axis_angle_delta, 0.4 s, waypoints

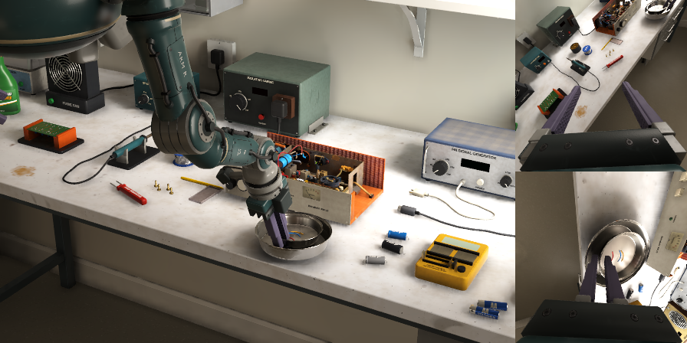R 317 -255 45, 38 -3 -93, 92 -6 38, 12. L 228 358 226, 63 -48 -61, -72 -66 -22, 80. Camera -929 -941 858, 78 46 -43, 51 -86 0

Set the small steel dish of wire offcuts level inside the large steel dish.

right position: -1.5 0.1 3.7
left position: 0.0 0.0 0.0
